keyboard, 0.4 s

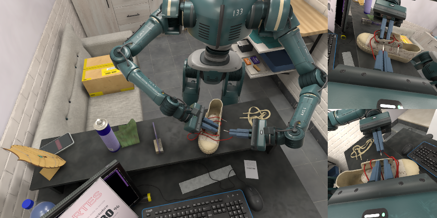R 140 713 447, 84 51 -19, -31 15 -94, 10. L 210 727 428, -90 29 32, 29 -15 95, 1. Base. Camera 785, -7 79 61, 100 9 0

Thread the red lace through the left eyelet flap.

L> a3 r3 s2 k3 e4 l10 x1
